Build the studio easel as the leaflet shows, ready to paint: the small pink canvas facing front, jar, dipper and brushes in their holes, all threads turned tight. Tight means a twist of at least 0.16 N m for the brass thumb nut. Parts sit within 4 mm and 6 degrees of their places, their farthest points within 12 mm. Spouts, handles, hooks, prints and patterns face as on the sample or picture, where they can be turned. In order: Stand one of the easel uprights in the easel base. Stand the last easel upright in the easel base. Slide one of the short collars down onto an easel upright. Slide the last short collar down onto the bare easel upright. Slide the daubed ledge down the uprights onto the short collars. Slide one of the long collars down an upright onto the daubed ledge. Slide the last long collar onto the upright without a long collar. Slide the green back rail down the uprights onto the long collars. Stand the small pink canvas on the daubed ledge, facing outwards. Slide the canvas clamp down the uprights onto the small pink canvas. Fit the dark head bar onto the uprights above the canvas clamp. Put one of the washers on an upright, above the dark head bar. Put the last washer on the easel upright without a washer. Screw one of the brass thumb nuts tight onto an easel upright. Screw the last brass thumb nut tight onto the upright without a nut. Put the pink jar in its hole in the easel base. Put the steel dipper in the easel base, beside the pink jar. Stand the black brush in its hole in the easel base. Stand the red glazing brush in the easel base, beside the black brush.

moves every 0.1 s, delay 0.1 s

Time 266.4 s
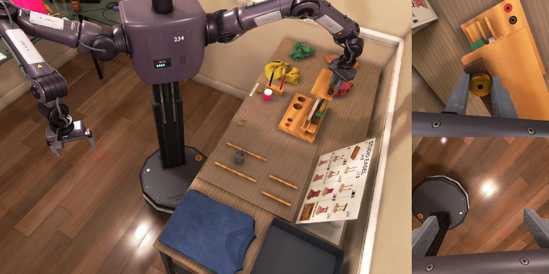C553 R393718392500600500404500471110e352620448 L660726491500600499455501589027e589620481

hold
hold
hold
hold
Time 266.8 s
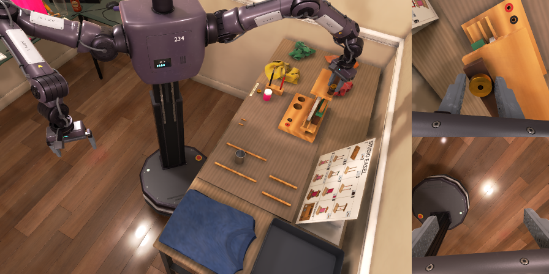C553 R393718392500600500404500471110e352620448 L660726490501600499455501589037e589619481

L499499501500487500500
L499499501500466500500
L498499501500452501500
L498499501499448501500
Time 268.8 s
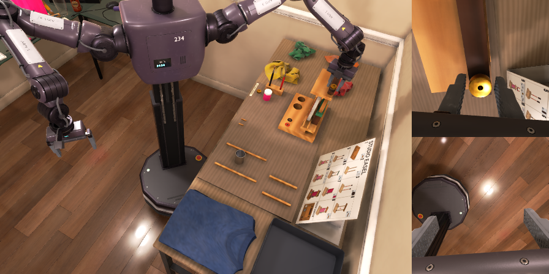C553 R393718392500600500404500471110e352620448 L660726491501600499581499441037e590621510

L499499501500448500500
L499500500500447500500
L498499501500447501500e502512507
L498499501499448501500
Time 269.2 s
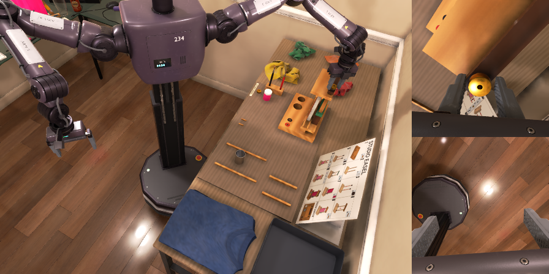C553 R393718392500600500404500471110e352620448 L660726490501600499598499518037e592627515

L498499501499448500500
L498499501500447500500
L498499501500447501463
L499499500500447501500
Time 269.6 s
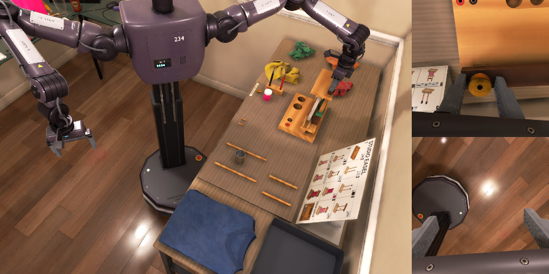C553 R393718392500600500404500471110e352620448 L660726491501600499555500584037e593633519

L499499500500460500500
L498499501500481500500
hold
hold
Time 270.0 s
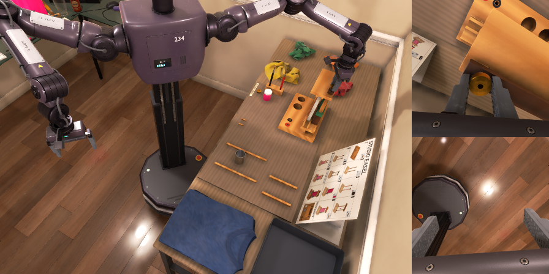C553 R393718392500600500404500471110e352620448 L660726490501600499510501599027e594637520

hold
hold
L498499501500523500500
L498499501500545499500e499488495
L498499501500552499500
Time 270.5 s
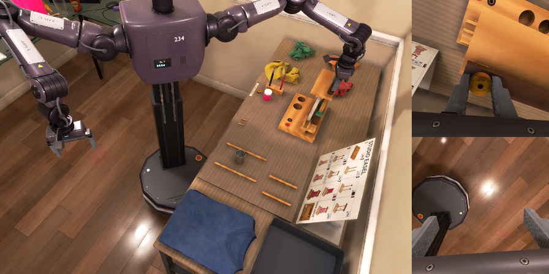C553 R393718392500600500404500471110e352620448 L660726491500600499534501594027e594636520

L498499501501553499500
L499499500501553499500
L499499501501553499500
L499499501501553499500
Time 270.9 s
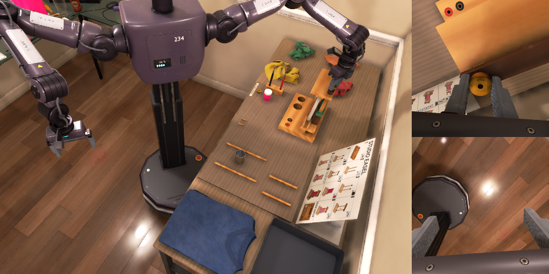C553 R393718392500600500404500471110e352620448 L660726490500600499592500540027e593630517

L499499501500553499500e498485488
L499499501500553499500
L499499501500553498500
L500499501500552498500
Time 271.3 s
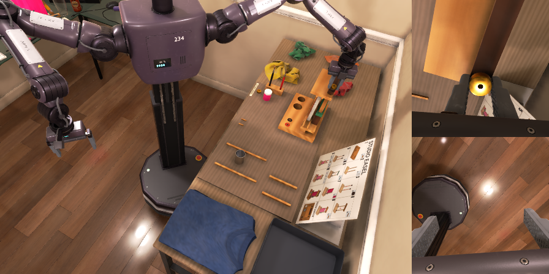C553 R393718392500600500404500471110e352620448 L660726490500600499592500461027e591624513

L500499501500552499500
L500499501500553499500
L499499501500553498500
L499499501500553498500
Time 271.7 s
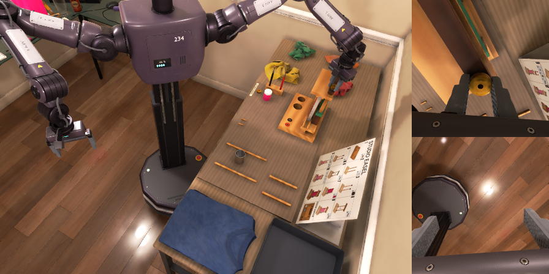C553 R393718392500600500404500471110e352620448 L660726491500600499535499406027e590619507

L499499501500552499500
L499499501500552499500
L499499500500553499500
L499499500501553499500e500497479
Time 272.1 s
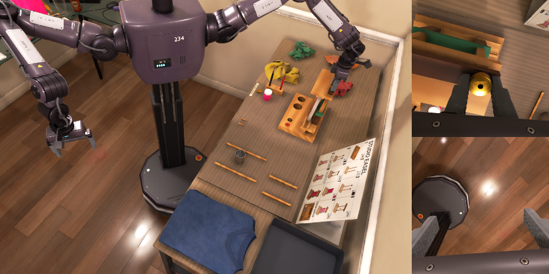C553 R393718392500600500404500471110e352620448 L660726491501600499456499410027e589616501

L499499501501552499500
L499499501500552499500
L499499500500553499500
L499499501501553499500
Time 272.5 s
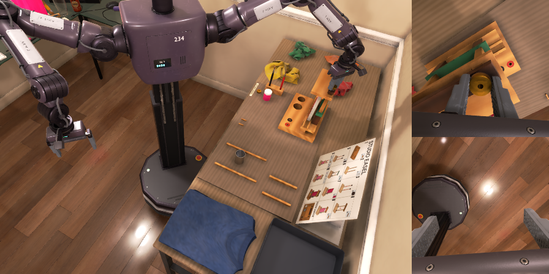C553 R393718392500600500404500471110e352620448 L660726491500600499405500470027e588615493

L499499501501552499500
L500500500500552499500
L500500500500553499500
L499500501500553499500
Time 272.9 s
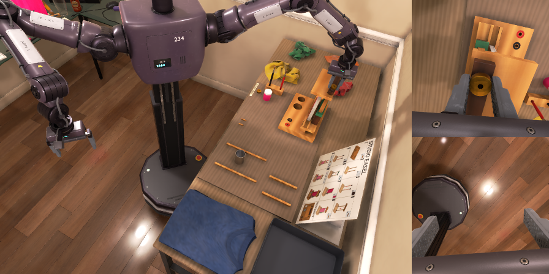C553 R393718392500600500404500471110e352620448 L660726491500600499413500549027e589617486

L499500501500549499500
L499500500500530499500
hold
hold
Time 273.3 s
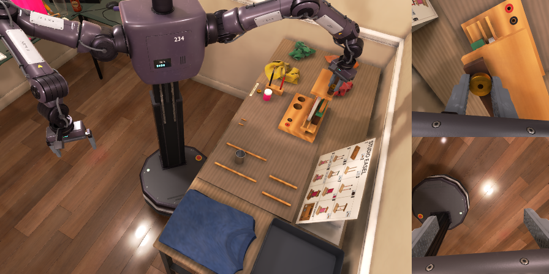C553 R393718392500600500404500471110e352620448 L660726491501600500453501588027e589620481

hold
L499499501499500500510
hold
hold
hold
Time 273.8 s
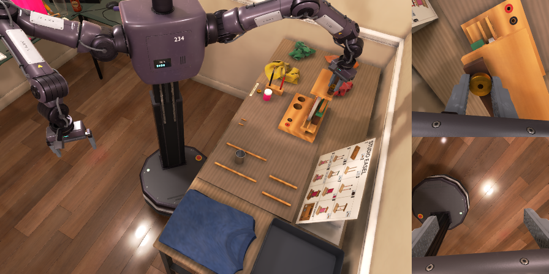C553 R393718392500600500404500471110e352620448 L660726491500600499453501588027e589620481

hold
hold
L499499501500488500500
L499499501500468500500
L498499501500454500500
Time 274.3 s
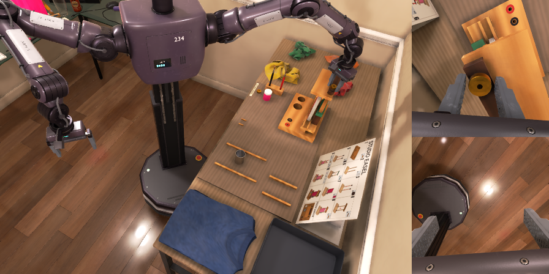C553 R393718392500600500404500471110e352620448 L660726491500600499447501585037e589619482

L498499501500450500500
L499499500500450500500
L499499500499450500500
L498499501499450500500
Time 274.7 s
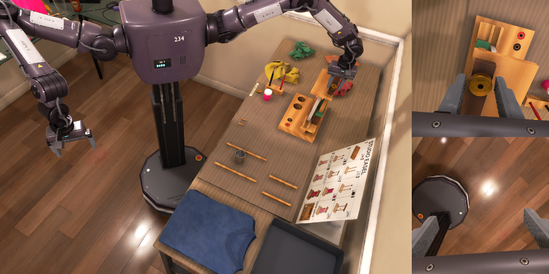C553 R393718392500600500404500471110e352620448 L660727491501600499404501527037e589616488

L498499501500450500500
L499499501500450500500
L499499501500450500500
L499499501499450500500
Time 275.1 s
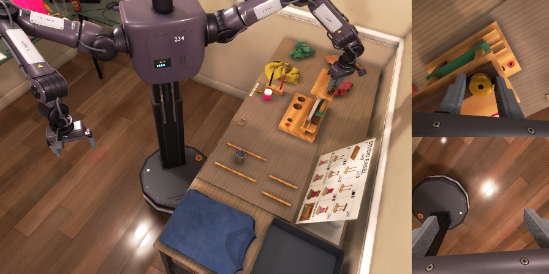C553 R393718392500600500404500471110e352620448 L660727491501600499412500452037e588615495

L500498500499450500500
L499499501500450501500e501504510
L499499501500450501500
L498499500500450500500
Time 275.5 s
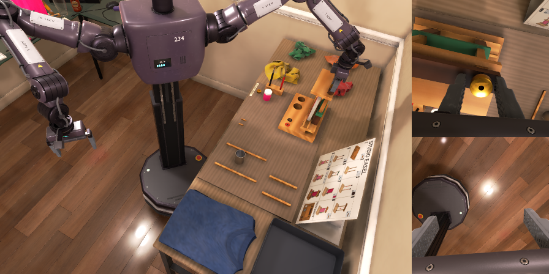C553 R393718392500600500404500471110e352620448 L660726491501600499471499404037e589616501

L498499500500450500500
L498499501499450500500
L499499501499450500500
L499499501500450501463
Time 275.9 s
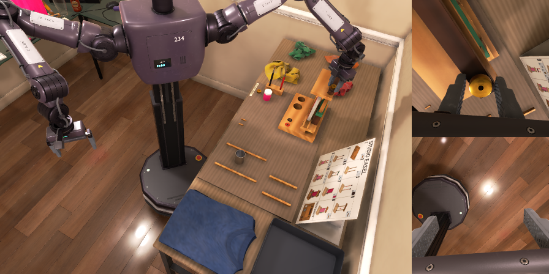C553 R393718392500600500404500471110e352620448 L660727490501600499547498412037e590619508

L499499501500450501500
L499499501500461500500
L498499500500482500500
hold
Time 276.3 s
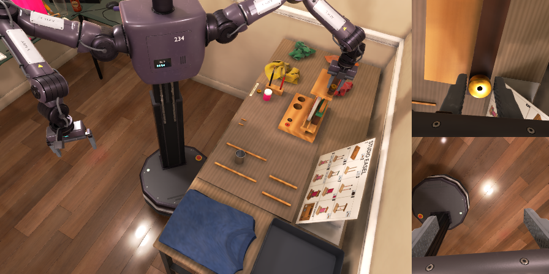C553 R393718392500600500404500471110e352620448 L660727491501600499593499463027e591624513

hold
hold
hold
L498499501500509500500
L498499501500518500500
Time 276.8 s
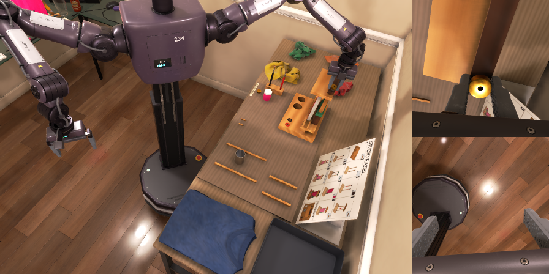C553 R393718392500600500404500471110e352620448 L660727490501600499594499466027e591624513

L498499501500522500500
L499499501500522500500
L499499501500522500500
L498499501500522499500e499493492
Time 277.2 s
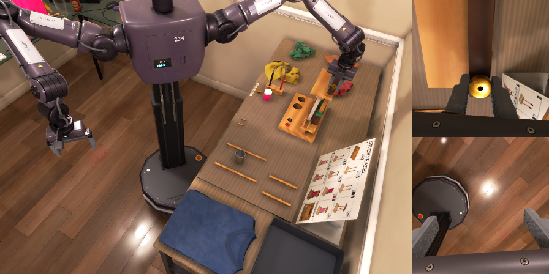C553 R393718392500600500404500471110e352620448 L660727490500600499580499440027e591622511

L498499501500521499500
L499499501500521499500
L499499501500521499500
L499499501500521499500
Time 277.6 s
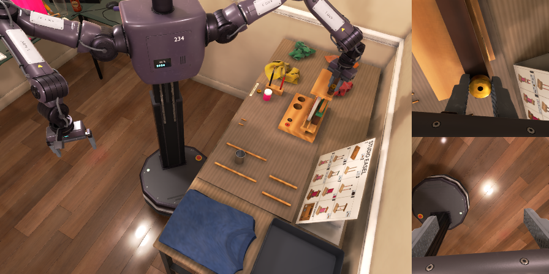C553 R393718392500600500404500471110e352620448 L660727491500600499555499417027e590620508

L499499500500522500500
L499499500500522500500
L499499500500521499500
L498499501500521499500
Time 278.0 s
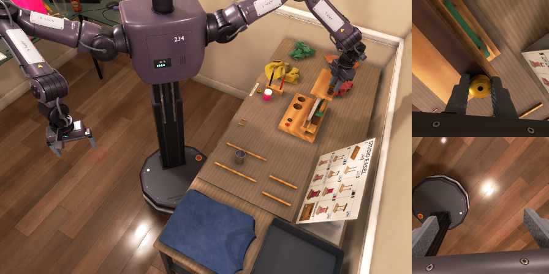C553 R393718392500600500404500471110e352620448 L660727491500600499525499403027e590618505

L499499501500521499500
L499499501500521499500
L499499501500522500500
L499499501500522500500
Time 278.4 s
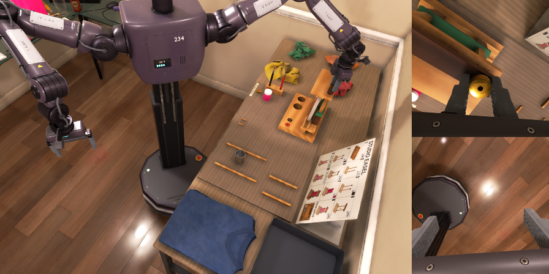C553 R393718392500600500404500471110e352620448 L660727491501600499492499400027e589617503

L498498501500521499500
L498498501500521499500
L498499501500500500500
hold
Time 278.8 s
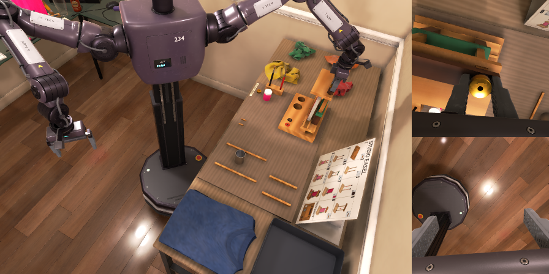C553 R393718392500600500404500471110e352620448 L660727491501600499461499408027e589616501

hold
hold
hold
L499499501500501500500
L499499501500510500500
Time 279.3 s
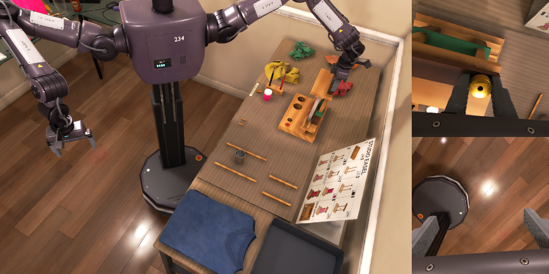C553 R393718392500600500404500471110e352620448 L660727491501600499468499405027e589616501

L498499501500520500500
L498499501500525499500
L499499500500526499500
L499499500500526500500
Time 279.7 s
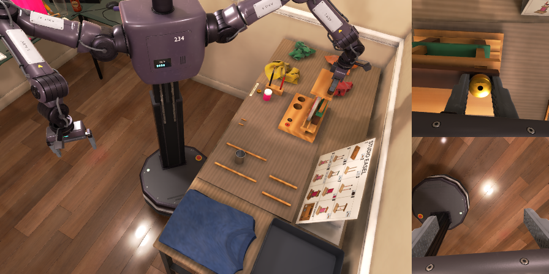C553 R393718392500600500404500471110e352620448 L660727491501600499442500419027e589615499

L499499501500526500500
L499499501500526499500
L499499501500525499500
L499499501500525500500
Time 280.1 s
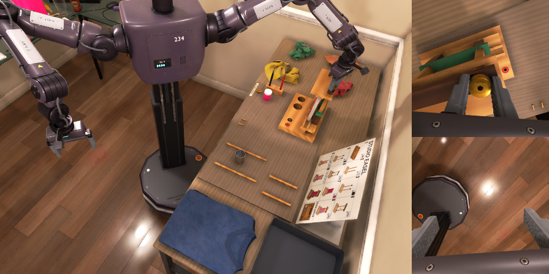C553 R393718392500600500404500471110e352620448 L660727491501600499415500447027e589615496

L499498501500524500500
L499498501500515500500
hold
hold
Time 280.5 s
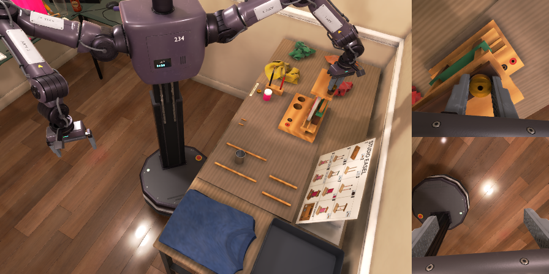C553 R393718392500600500404500471110e352620448 L660727491500600499404500471027e589615493

hold
L499499501500501499500
L499499501500501499515
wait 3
L498499500
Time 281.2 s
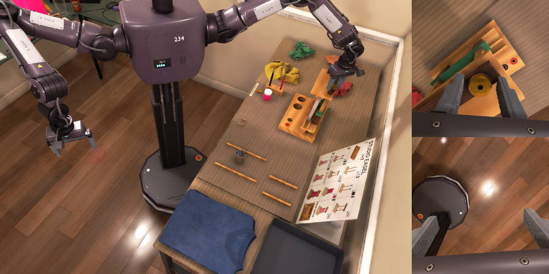C553 R393718392500600500404500471110e352620448 L660727491501600499404501472042e589615493

hold
hold
hold
L498493502
L497488504500500500506
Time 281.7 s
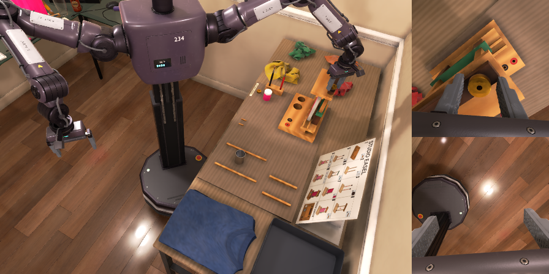C553 R393718392500600500404500471110e352620448 L660727490501600499404501472042e588615493

L493484511
L486484521
L478492533
L471503541
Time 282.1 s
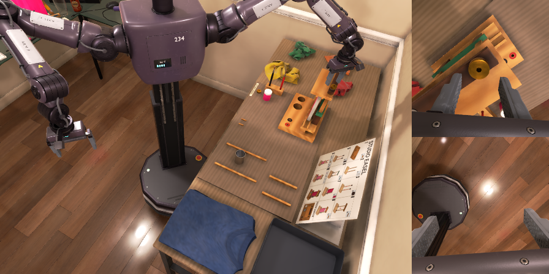C553 R393718392500600500404500471110e352620448 L657721495501600499404501472048e585610495

L465515542
L462525540500499500500
L461531536499497500500
L460533532499494499500
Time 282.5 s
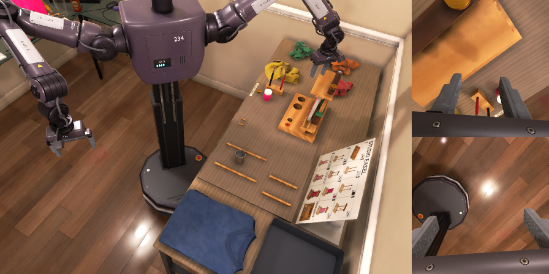C553 R393718392500600500404500471110e352620448 L644727514501600499404501471048e582607500

L459535530499489498500e505509512
L458536528498485498500
L458536527498483498500
L459537527498481499500
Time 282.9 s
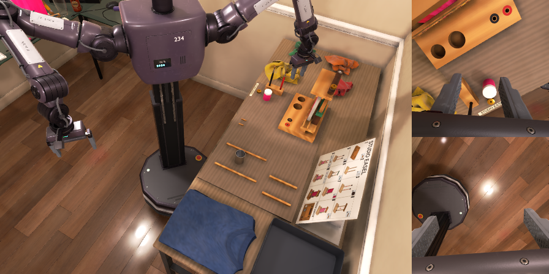C553 R393718392500600500404500471110e352620447 L626743528504600497410502457048e585611507

L460539527499479500500
L462540528499479501500
L463541529500479502500
L466542531501480503500
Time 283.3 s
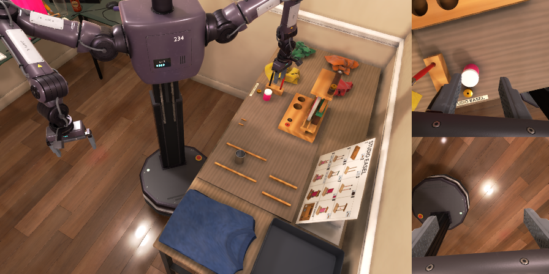C553 R393718392500600500404500471110e352620447 L609760540505600496428501431048e590622515

L471542535502483504500
L476542536502486503500
L484540536502491502500
L492535533501496501500
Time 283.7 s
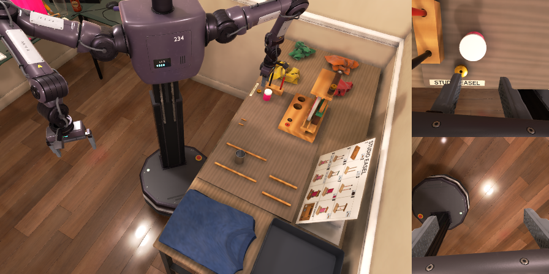C553 R393718392500600500404500471110e352620447 L597779556501600499449499414048e595644520

L497525525
L500515516
L501506508
L500501502
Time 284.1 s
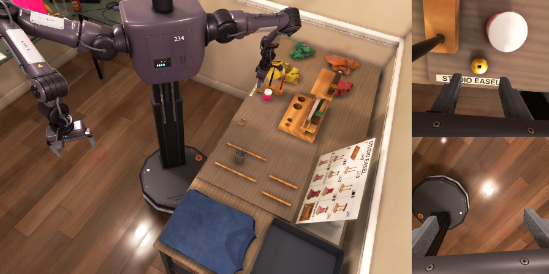C553 R393717392500600500404500471110e352620447 L596791567500600500452499412048e595662521

hold
hold
hold
hold
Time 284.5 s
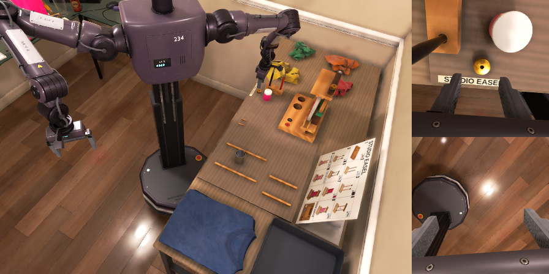C553 R393718392500600500404500471110e352620447 L596792567500600500452500412048e595663521

hold
L500500501
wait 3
L499505500
L499512499
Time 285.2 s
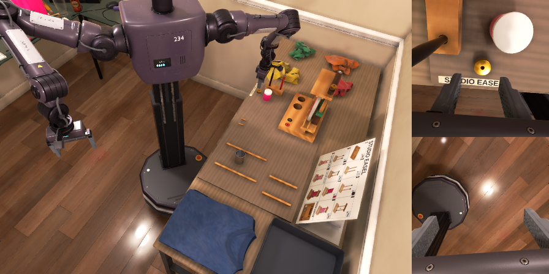C553 R393718392500600500404500471110e352620447 L596792567500600500452500412048e595663521

L500520498500499500500
L500524498
L499522500
L499517501
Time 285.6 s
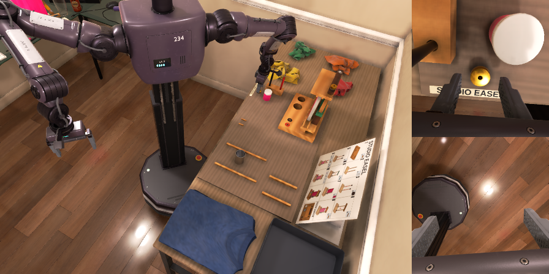C553 R393718392500600500404500471110e352620447 L596801566500600500453500412048e593671522

L499511500
L499506500
hold
hold
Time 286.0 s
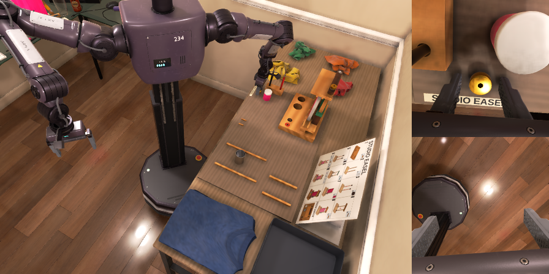C553 R393718392500600500404500471110e352620447 L596806566500600500453500412048e592676522

L500499500500500500460
L500500500500500500460
L499500501500500500460
hold
L499499501500500499461
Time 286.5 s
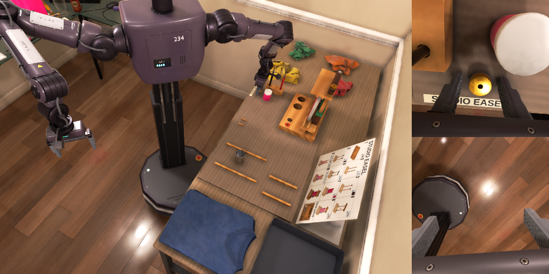C553 R393718392500600500404500471110e352620447 L596806566500600500453500412039e592676522

hold
hold
hold
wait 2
L499495500
